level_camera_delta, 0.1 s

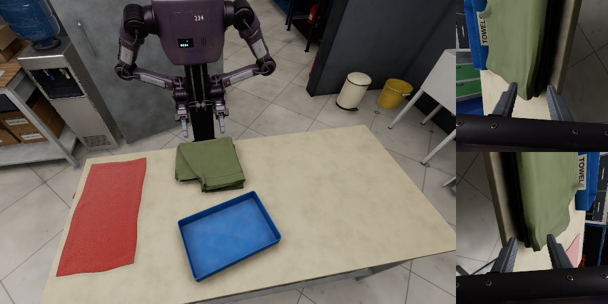R -220 794 780, 13 60 -79, 10 -80 -59, 44. L -31 795 811, 13 60 -79, -10 80 59, 44. Base. Camera 867, 0 77 64, 100 0 0

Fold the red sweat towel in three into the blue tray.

R500496500 L500496500 B500500500
